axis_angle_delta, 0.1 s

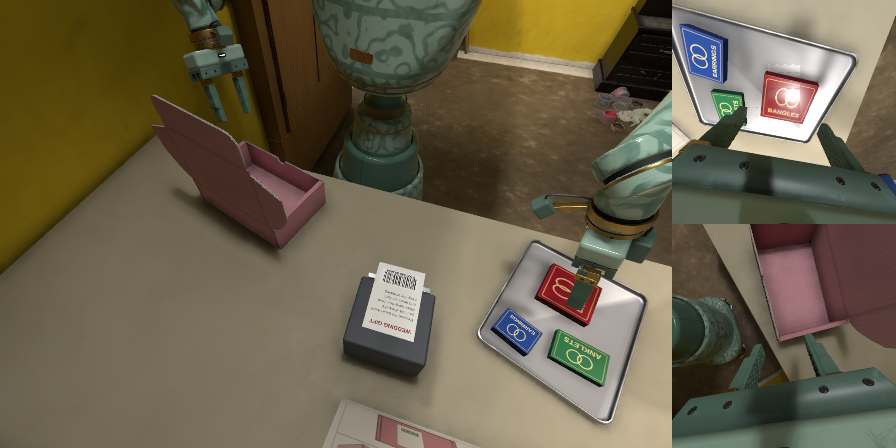R 400 -168 142, 24 36 -90, 97 -9 23, 56. L 371 552 75, 3 26 -96, -99 13 0, 99. Base. Camera 775 358 546, -48 -35 -81, -55 84 -3

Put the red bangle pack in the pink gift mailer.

right position: 0.0 0.0 0.0
left position: -0.1 -0.1 -0.1; rotation: -0.10 0.12 0.99 1.0
base: 0.0 0.0 0.0
